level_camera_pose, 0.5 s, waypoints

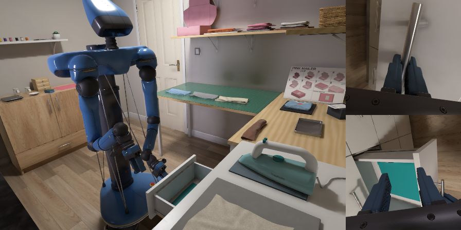R -198 610 852, 40 85 -35, -64 53 56, 45. L -67 823 1016, 64 53 -55, 40 -85 -34, 12. Base. Camera 1380, -2 36 93, 100 6 0
R450653463540585465436553556045 L483706504564553445540415466012 B500500500

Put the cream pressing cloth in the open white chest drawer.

R450652463 L483706504564553445540415466034
